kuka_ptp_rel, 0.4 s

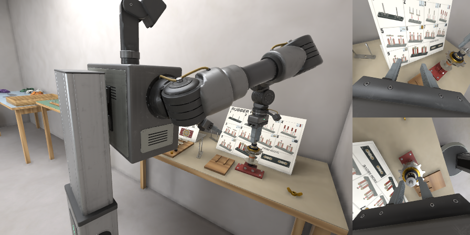R joints 114 24 -125 91 -65 21 65, 576 -242 178, 0 0 -100, -100 2 0, 36. L joints 41 13 -50 115 -39 -71 -105, 574 -23 161, 76 -42 -49, -48 -88 0, 50. Torso joints 774. Base. Camera -235 -571 488, 64 72 -27, 76 -65 5

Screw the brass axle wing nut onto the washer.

R: PTP_REL {A1 2.07, A2 0.67, A3 0.35, A4 0.36, A5 -1.48, A6 1.59, A7 -0.97}
R: GRIP(36.1)
L: PTP_REL {A1 -0.06, A2 0.00, A3 0.05, A4 0.15, A5 -0.09, A6 -0.10, A7 0.04}
